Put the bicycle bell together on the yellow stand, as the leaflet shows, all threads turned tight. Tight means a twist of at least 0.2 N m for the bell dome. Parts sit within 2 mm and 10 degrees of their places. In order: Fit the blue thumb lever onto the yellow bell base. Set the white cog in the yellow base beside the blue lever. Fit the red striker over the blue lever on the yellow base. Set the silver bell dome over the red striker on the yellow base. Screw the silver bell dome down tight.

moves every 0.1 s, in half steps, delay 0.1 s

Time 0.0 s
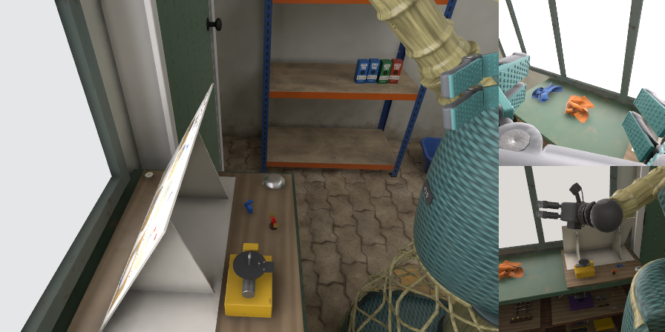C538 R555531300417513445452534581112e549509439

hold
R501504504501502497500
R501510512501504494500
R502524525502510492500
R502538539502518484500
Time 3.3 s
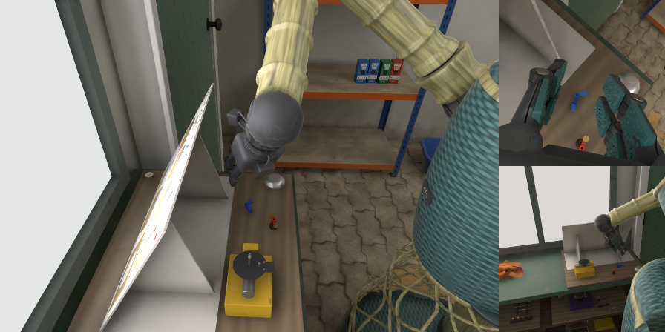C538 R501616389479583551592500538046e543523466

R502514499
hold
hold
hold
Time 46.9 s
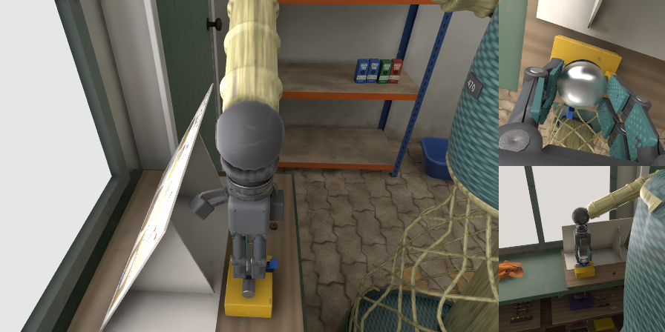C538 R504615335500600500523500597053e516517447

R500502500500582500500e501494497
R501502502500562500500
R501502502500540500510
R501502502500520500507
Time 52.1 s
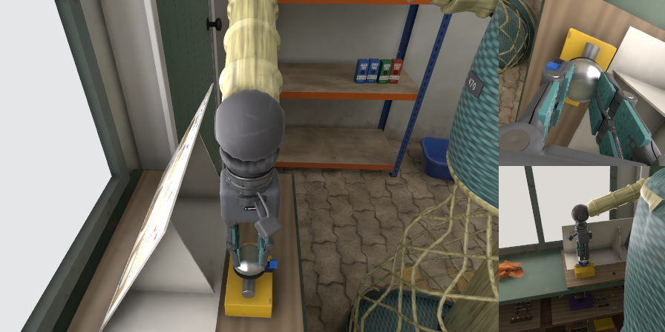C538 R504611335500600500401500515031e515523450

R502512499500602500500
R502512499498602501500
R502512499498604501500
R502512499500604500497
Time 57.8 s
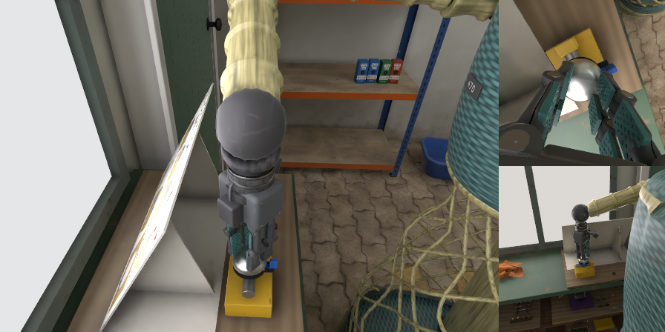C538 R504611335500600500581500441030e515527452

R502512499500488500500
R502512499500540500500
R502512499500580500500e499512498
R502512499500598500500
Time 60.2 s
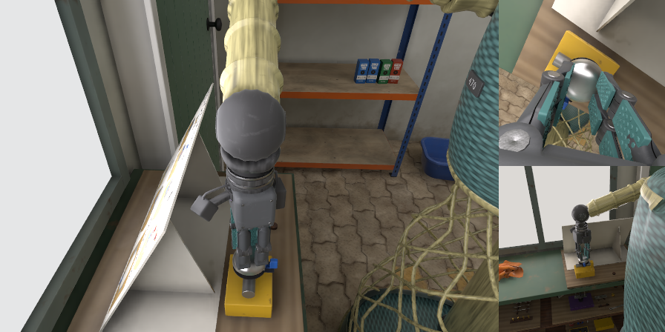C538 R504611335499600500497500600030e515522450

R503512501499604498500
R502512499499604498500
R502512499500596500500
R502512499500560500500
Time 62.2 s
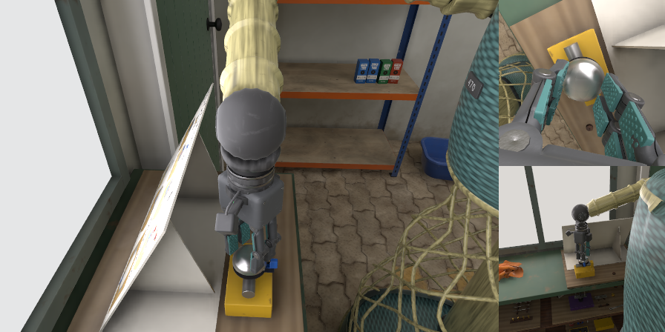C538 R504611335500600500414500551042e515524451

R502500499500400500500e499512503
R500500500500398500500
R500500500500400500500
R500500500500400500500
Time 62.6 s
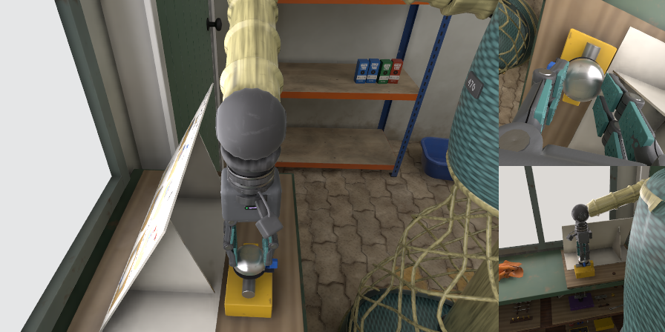C538 R504611335500600500403500477042e515525451

R502500499502400499500e499510503
R500500500502400499500
R500500500500400500500
R500500500500400500500
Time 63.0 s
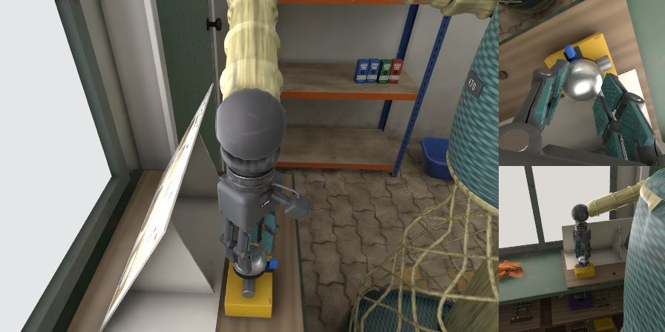C538 R504611335500600500445500416042e515526451

R502500499502398499500e500506500
R500500500502398499500
R500500500500400500488
R500498500500400500500e499506503
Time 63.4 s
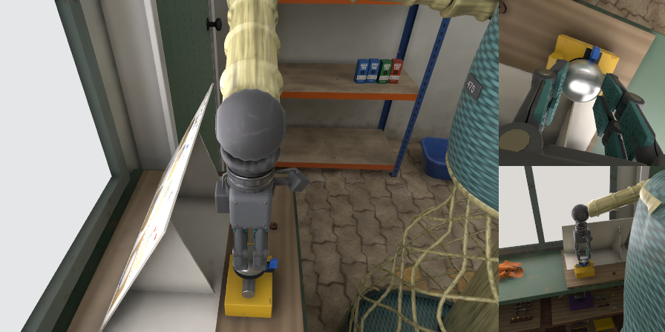C538 R504611335500600500519500402041e515527452

R502500499502400499500
R500502500500400500500
R500504500500406500500
R500506500500442500500e500508500
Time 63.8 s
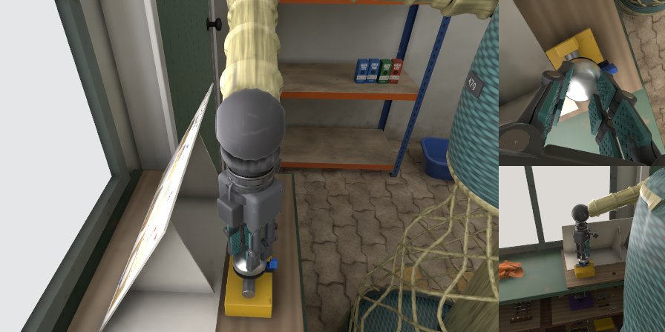C538 R504611335500600500581500441030e515528452

R502512499500488500500
R502512499500540500500
R500512500500580500500
R500512500500600500500e499510498
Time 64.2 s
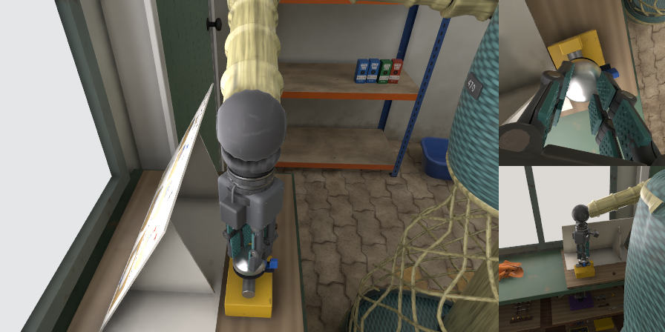C538 R504611335500600500573500431030e515529452

R500512500500604500500
R500512500500602500500
R500512500500602500500
R500512500499604498500
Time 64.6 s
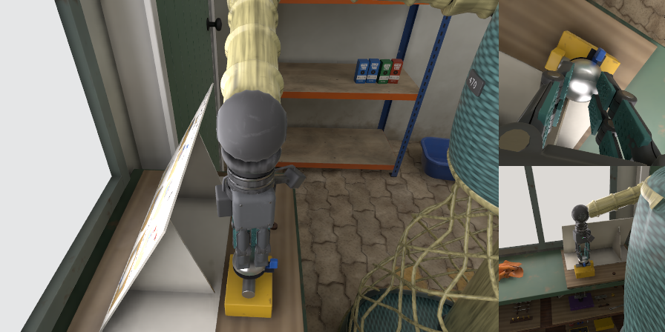C538 R504611335499600500496500400030e515528451

R501512502499604498500
R501512502500604500500
R503512501500602500500e500506500
R503512501500602500500e500508500
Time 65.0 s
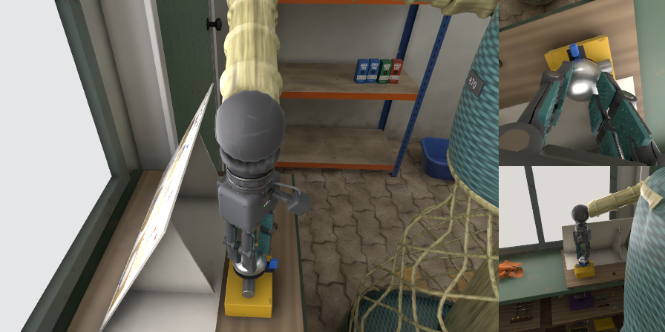C538 R504611335500600500428500431031e515527451

R503512501500604500500e500504500
R503512501500604500500e500502500
R503512501500604500500e500502500
R503512501500604500500e499504503
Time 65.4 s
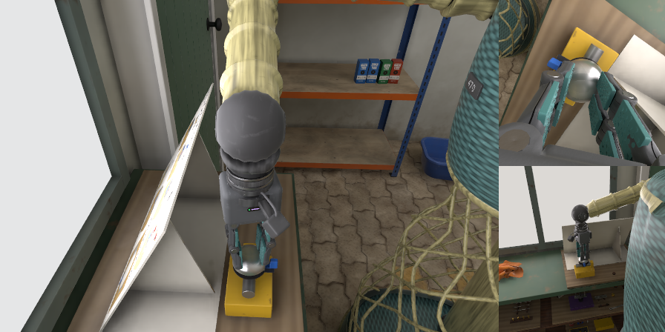C538 R504611335500600500400500501031e515527451

R503510501500602500497e499504503
R503512501500604500496
R503512501500604500509
R502512499500602500500
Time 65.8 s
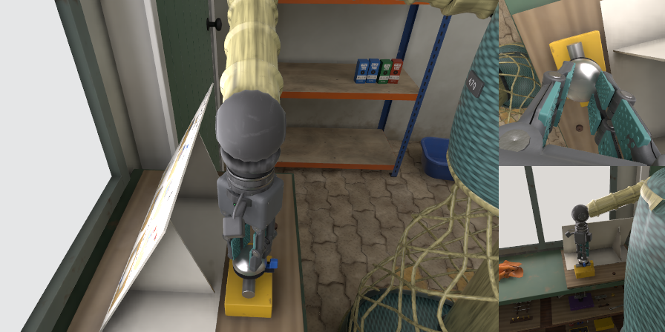C538 R504611335500600500429500570029e515526451

R500512500499602498500
R501512502499604498500e500506500
R501512502500604500500e500504500
R503512501500602500500e500500500
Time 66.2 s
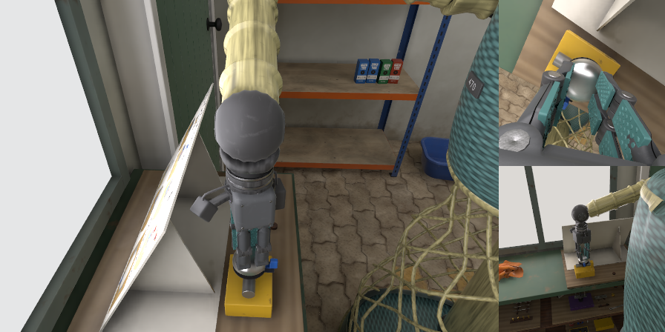C538 R504611335500600500497500600030e515525451

R503512501500604500500e500500500
R503512501500604500500e500500500
R503512501500596500500e500500500
R503512501500560500500e499504503
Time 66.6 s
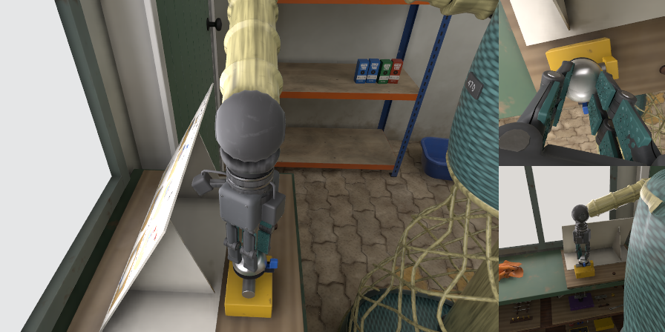C538 R504611335500600500566500575030e515524450

R503512501500522500500
hold
hold
R502504499499502498508
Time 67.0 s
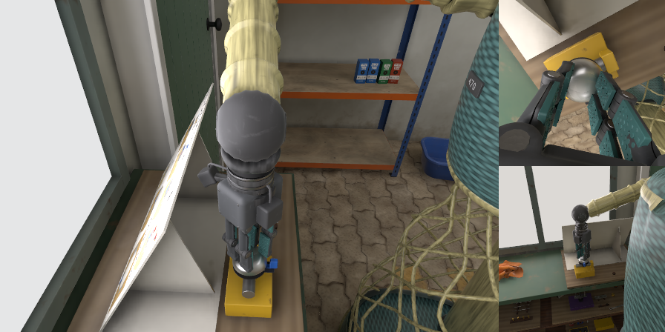C538 R504611335500600500572500569030e515524450

R502498499499494498512
R501496502500458500500
R501496502500422500500
R500498500500404500500e499510503
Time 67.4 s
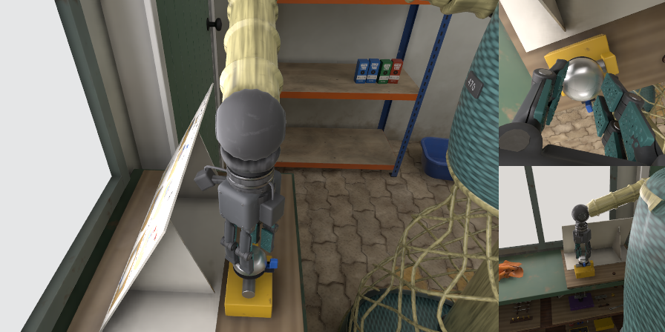C538 R504611335500600500555500583042e515524451

R500500500502400499500
R500500500502400499500
R501500497500400500500
R502500499500400500500e499512503
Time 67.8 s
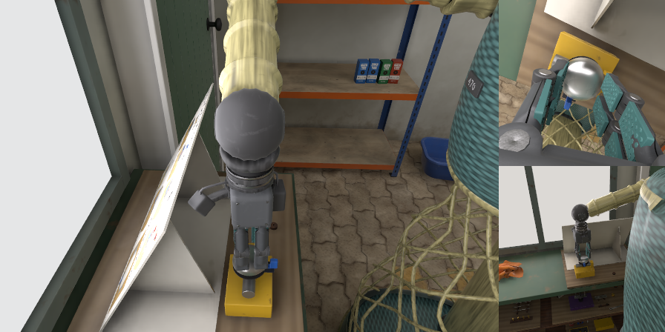C538 R504611335500600500474500597042e515525451

R500500500500400500500
R498500501500400500500
R500500500500400500500
R502500499500400500500e500506500
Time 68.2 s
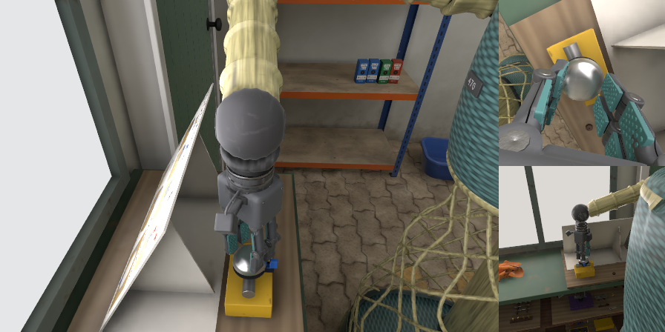C538 R504611335500600500414500552042e515526451

R500500500502398499500
R500500500502398499500e499510503
R500500500500400500500
R502502499500400500500
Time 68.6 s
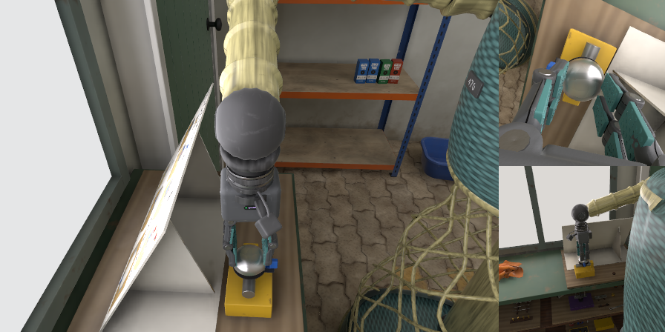C538 R504611335500600500403500478042e515528452

R502500499500398500500
R500500500502400499500e500506500
R500500500502400499500
R500500500500400500500
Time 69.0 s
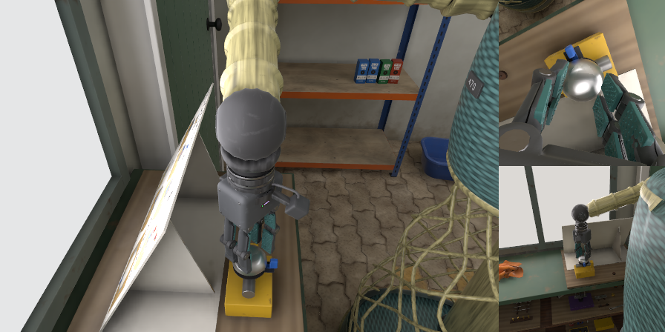C538 R504611335500600500445500416042e515528452

R500498500500400500500e500504500
R500500500500400500500
R500500500500398500488
R500500500502400499500e499504498
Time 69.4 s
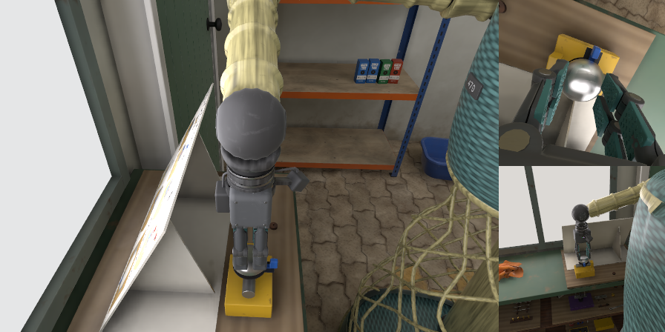C538 R504611335500600500519500402042e515528452

R502500499502400499500
R501500497500400500500
R500502500500406500500e501506504
R500506500500442500500
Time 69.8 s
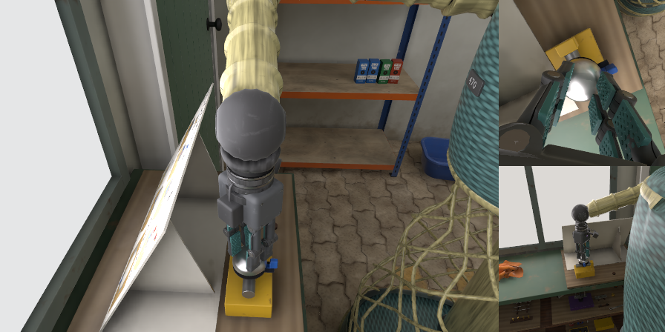C538 R504611335500600500575500434030e515529452

R500514500500486500500
R500512500500540500500
R500512500500582500500
R500512500500600500500
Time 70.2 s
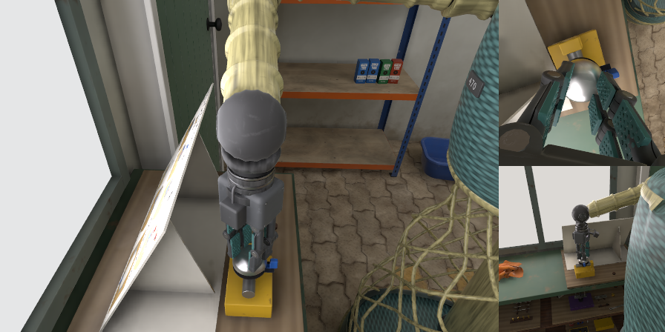C538 R504611335500600500566500425030e515529452

R500512500500602500500e499508496
R500512500500602500500e500510500
R500512500499604498500e500506500
R500512500499604498500e499506503
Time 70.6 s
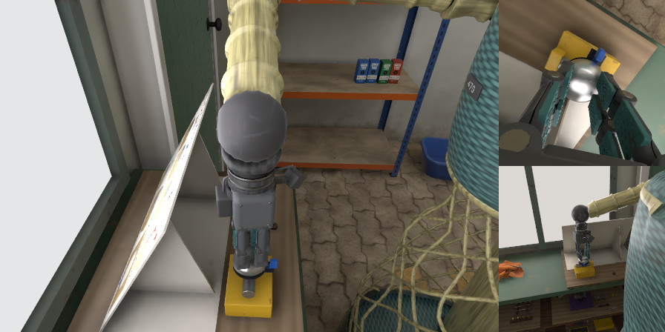C538 R504611335500600500496500400030e515529452

R501512502500604500500e499506503
R503512501500604500500e500504500
R503512501500602500500e500506500
R503512501500604500500e500504500
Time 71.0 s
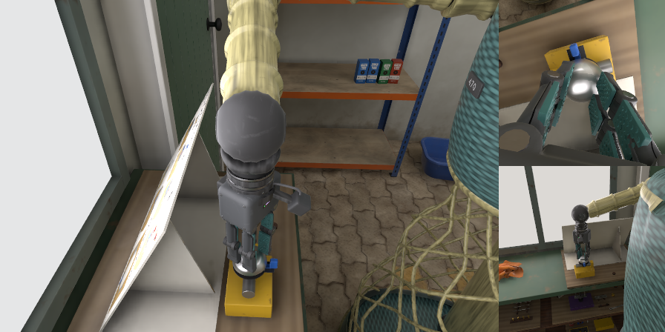C538 R504611335500600500428500431031e515529451

R503512501500604500497e500504500
R503512501500602500496e499508503
R503512501498604501509
R501512502499604498500
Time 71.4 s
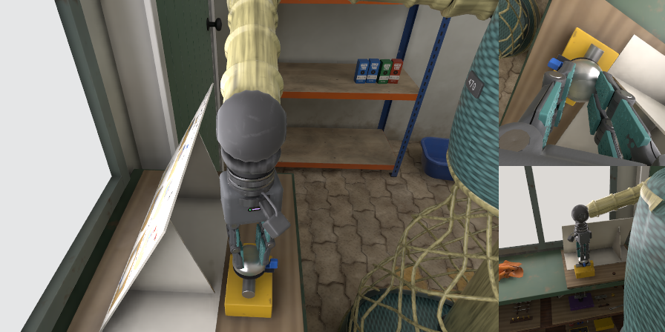C538 R504611335499600500400499501030e515529452

R500512500499602498500
R500512500500604500500
R501512502500602500500
R501512502500604500500
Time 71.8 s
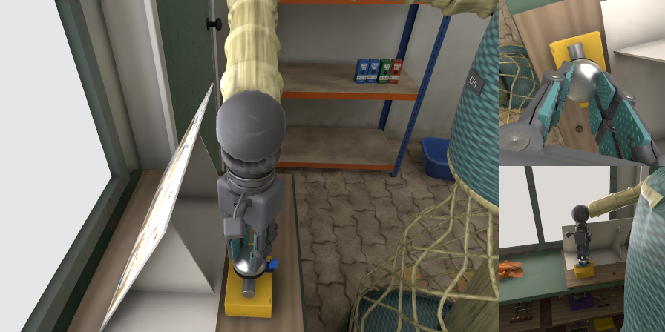C538 R504611335499600500428500570030e515528451

R501512502500604500500e500510500
R503512501499604498500
R503512501499602498500
R503512501500602500500
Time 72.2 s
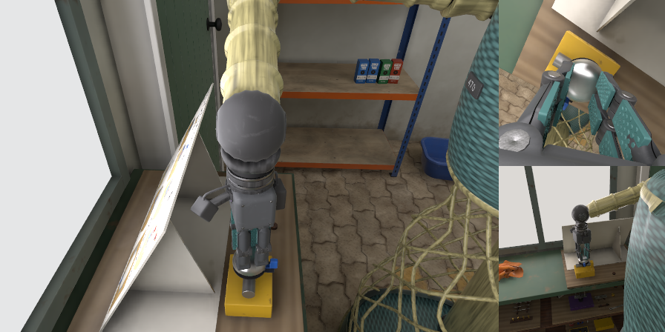C538 R504611335500600500488500599030e515528452

R503512501500604500500
R503512501499604498500
R503512501499596498500e499510503
R503512501499560498500
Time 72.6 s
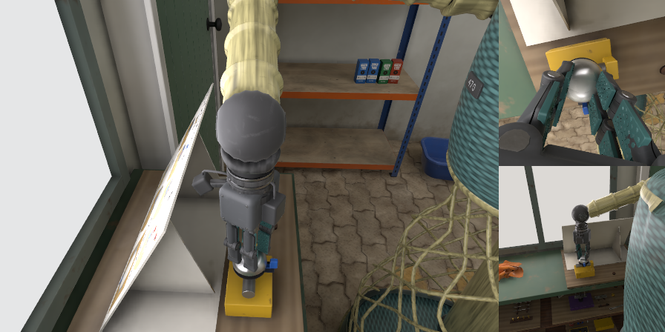C538 R504612335500600500565500576030e515527451

R502512499500524500500
hold
hold
R502504499499500498508
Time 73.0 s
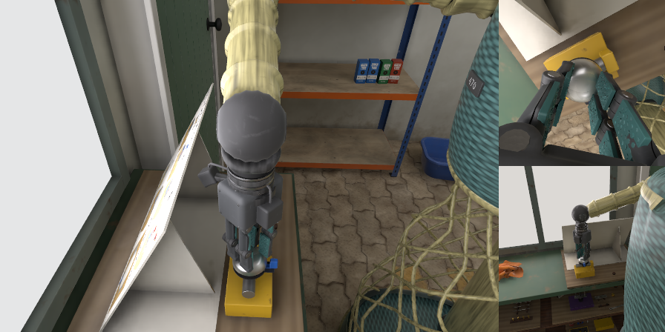C538 R504612335499600500573500569030e515527451

R502498499499494498512
R500496500500460500500
R501496502500420500500
R501498502502402499500e500504500
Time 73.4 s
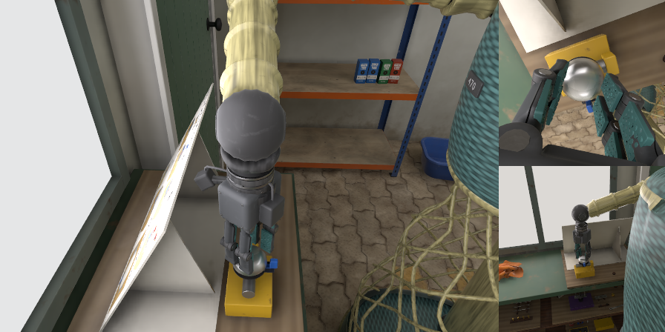C538 R504611335500600500547500588042e515527452

R500500500502400499500
R499500498500400500500
R500500500500400500500e500506500
R503500501500400500500
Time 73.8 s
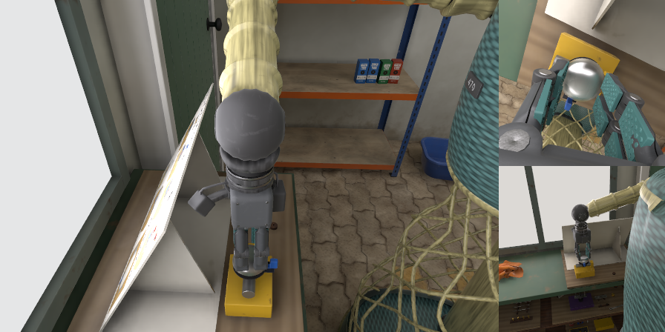C538 R504611335500600500473500596042e515528452

R500500500500400500500
R499498498500400500500e499506503
R502500499502400499500
R500502500502400499500
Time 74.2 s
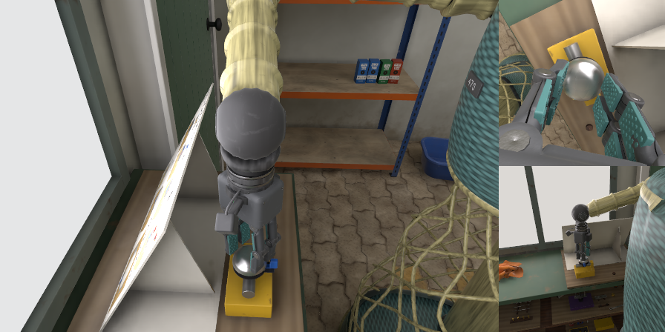C538 R504611335500600500414500551042e515528452

R500502500500400500500e500508500
R500498500500400500500
R500500500500398500500
R499498498500398500500e500502500
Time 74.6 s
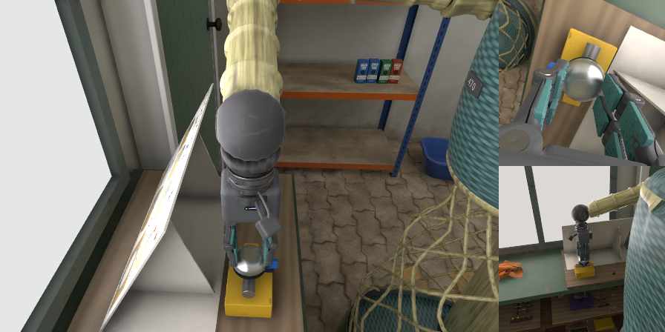C538 R504611335500600500403500477042e515529452

R502500499500400500500
R500500500502400499500
R500500500502400499500e500502500
R502500499500400500500
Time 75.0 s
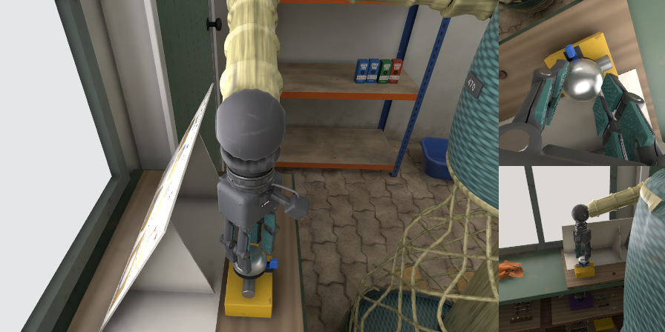C538 R504611335500600500446500416042e515529452

R500500500500400500500
R500500500502400499500e499506498
R502502499502400499488
R500502500500398500500
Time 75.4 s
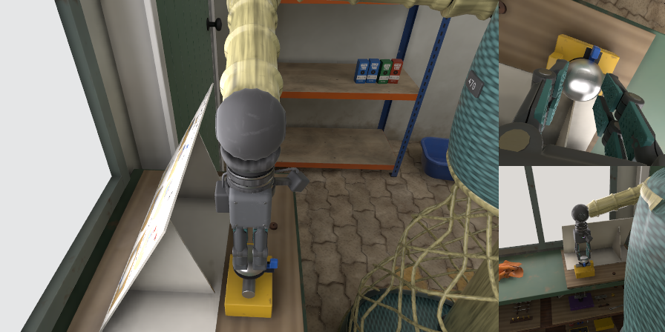C538 R504611335500600500518500402040e515530452

R500502500500398500500e501504504
R500498500500400500500
R500500500502408499500
R500506500500442500500
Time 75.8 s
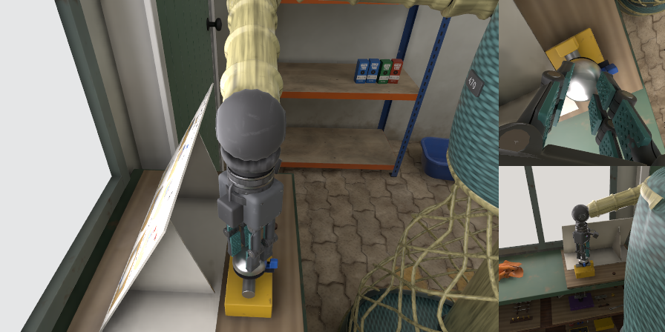C538 R504611335500600500580500440030e515530452

R502514499500486500500
R500512500500540500500e500512500
R500512500500584500500e500512500
R500512500500602500500e500508500
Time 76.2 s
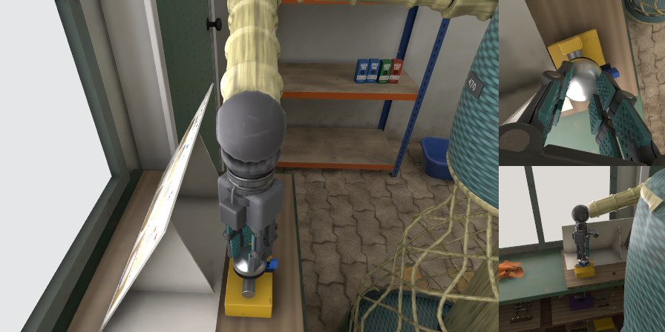C538 R504612335500600500565500424030e515531452

R501512502500604500500e498506501
R503512501500604500500e500508500
R503512501500606500500e500504500
R500512500499606498500e500508500
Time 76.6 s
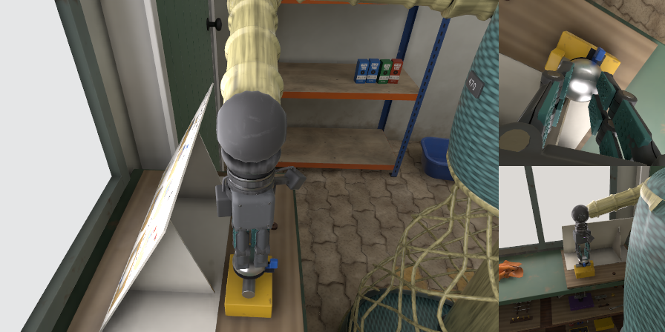C538 R504612335499600500493500400031e515531452

R500512500499604498500e498508501
R500512500500604500500e500508500
R500512500500606500500e500504500
R503512501500604500500e500506500
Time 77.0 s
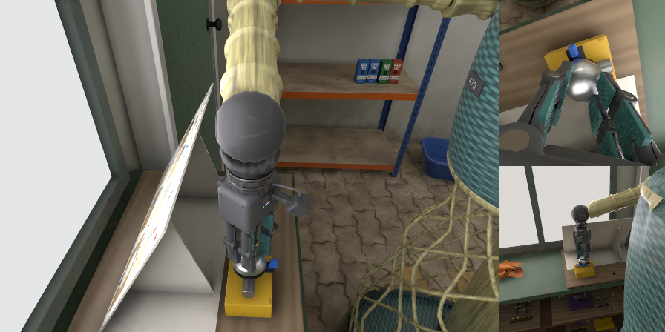C538 R504612335500600500425500434031e515531452

R502512499500606500500e500504500
R503512501500606500500e498508501
R503512501500604500500e500506500
R503512501500604500500e500504500
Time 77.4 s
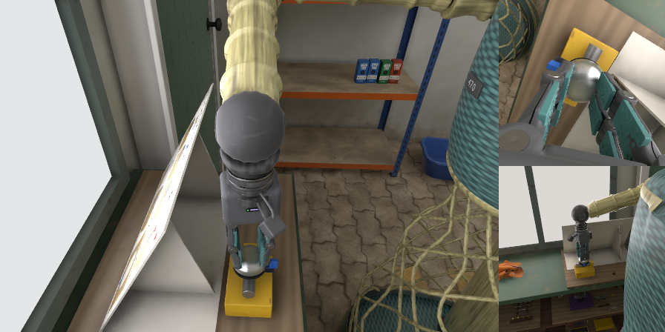C538 R504612335500600500400500497031e515531452

R503512501500604500500e500508500
R500512500500606500500e499508503
R503512501500606500500
R503512501500594500500
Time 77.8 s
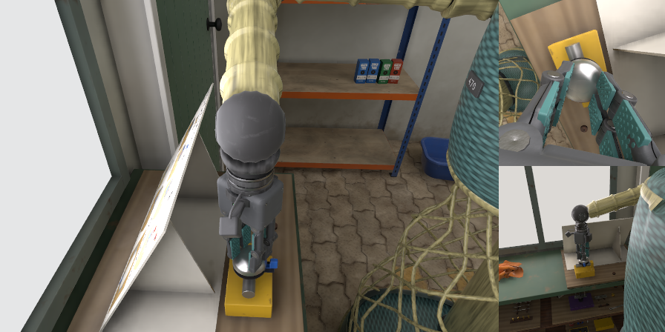C538 R504612335500600500434500575031e515531452

R503512501500558500500
hold
hold
R503510501500502500521
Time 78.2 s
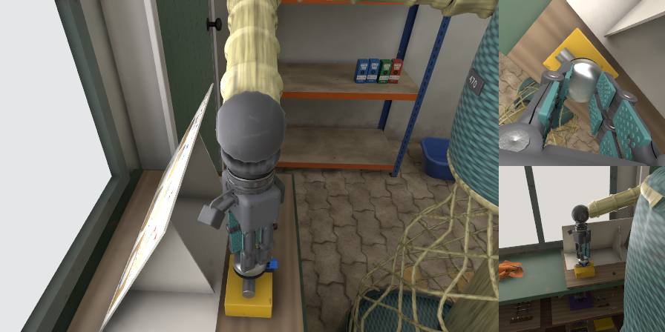C538 R504612335499600500454500589031e515530452

R503506501
R503500501501500497534
R500498500
R499502498500502500500
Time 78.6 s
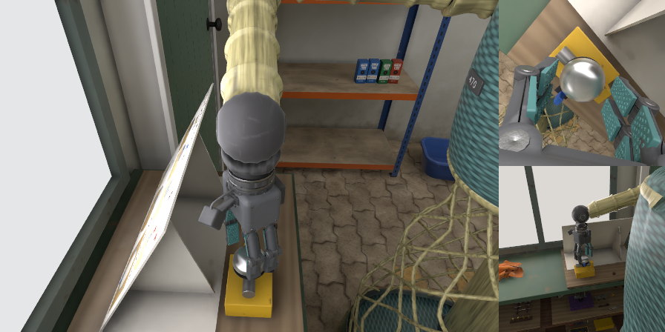C538 R504612335500600500454500589065e515531452

R500514500
R502522499
R500522500
R500518500
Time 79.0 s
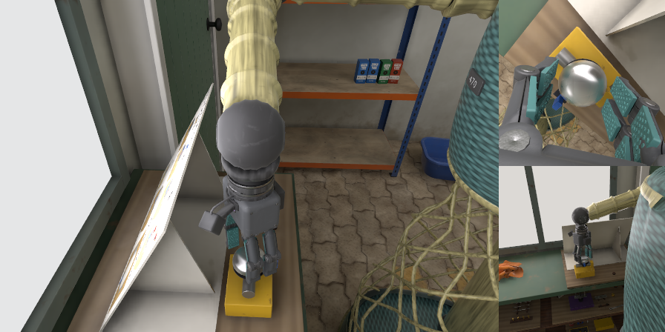C538 R504616335500600500455500589065e515533452

R500512500
hold
hold
hold
R500500500500500500488
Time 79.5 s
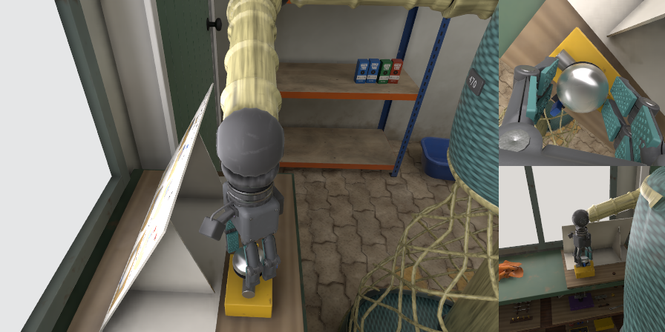C538 R504617335500600500455500589065e515533451

hold
hold
R502500499
R502500499500514500500
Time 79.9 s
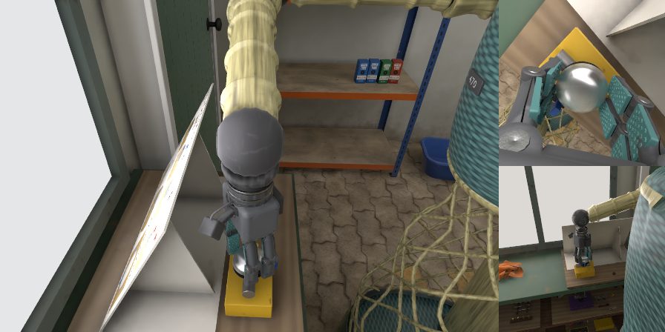C538 R504617335500600500455500589057e515533451

R502500499500542500495
R502500499500560500500
R502500499500564500500
R502500499500558500500e499506503
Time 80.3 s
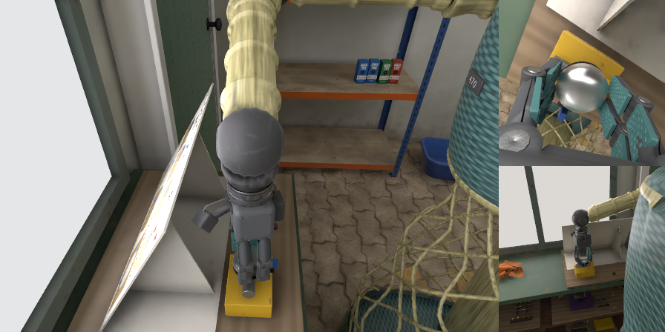C538 R504617335500600500486500599057e515533451

R502500499500548500500
R502500499500540500500
R500500500498534501500
R500500500498526501500
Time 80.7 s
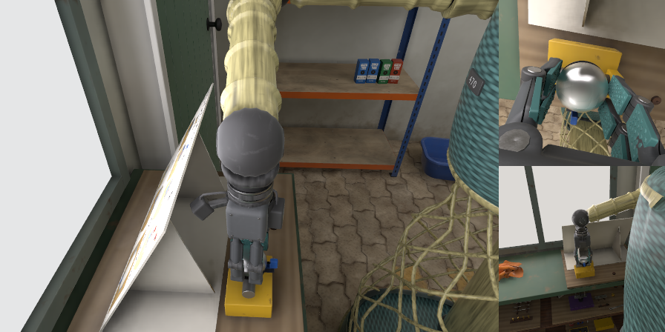C538 R504617335500600500523500597056e515534452

R500500500500516500500
R500500500500510500500
R500500500500510500500
R500500500500510500500
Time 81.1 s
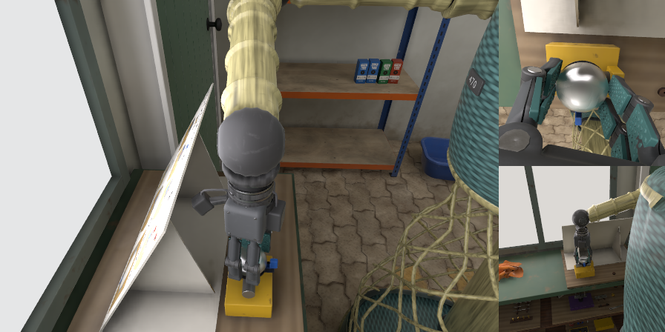C538 R504617335500600500531500595056e515534452

R500500500500510500500
R500500500500510500500
R500500500500510500500
R500500500500510500500
